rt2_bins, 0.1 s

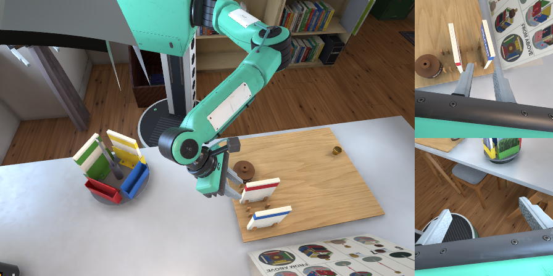R 382 -366 257, 34 79 -51, 91 -41 -4, 110. L 726 458 249, -5 67 -74, 100 8 1, 32. Base. Camera 981 427 790, -58 -12 -80, -25 97 3

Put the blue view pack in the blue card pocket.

0 128 128 128 128 128 128 0 131 145 126 126 129 145 182 128 128 128
